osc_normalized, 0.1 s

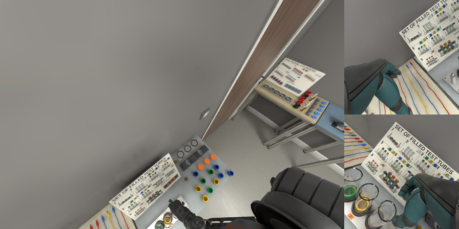R 132 -11 167, 0 0 -100, 97 24 0, 50, tips 14 14 124, 24 79 126, 7 79 125, -10 40 65. L 82 367 243, 0 0 -100, -100 2 0, 96, tips 15 12 123, 21 -106 124, 4 -106 125, -13 -107 122. Base. Camera 217 -43 1057, 45 -34 -83, -60 -80 0

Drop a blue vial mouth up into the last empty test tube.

[0.032, -0.131, -0.045, -0.005, -0.009, -0.058, -0.04, 0.000, 0.000, 0.000, 0.000, 0.000, 0.000, 0.000, 0.000, 0.000, 0.000, 0.000, 0.000, 0.000, 0.000, 0.000, 0.000, 0.000, 0.000, -1.00, 0.000, 0.000, 0.000, 0.000, 0.000, 0.000, 0.000, 0.000, 0.000, 0.000, 0.000, 0.000, 0.000, 0.000, 0.000]
